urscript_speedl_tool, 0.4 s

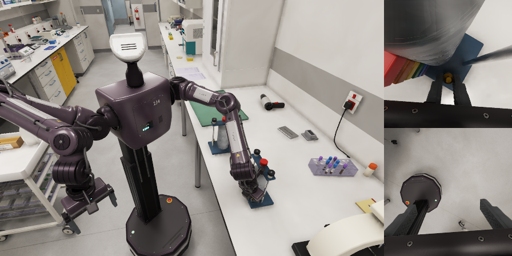R -306 587 340, 0 100 0, -68 0 -73, 110. L 290 845 580, 31 92 22, 60 0 -80, 17. Base. Camera 901, -1 59 81, 100 1 0

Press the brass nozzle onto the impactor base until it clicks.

speedl(in_tool([-0.001, 0.000, 0.000, 0.00, 0.00, 0.00]), a=5) # right
rq_move(0) # right
speedl(in_tool([-0.009, -0.001, 0.023, 0.00, 0.00, 0.00]), a=5) # left
rq_move(255) # left
set_base([0.000, 0.000, 0.000])
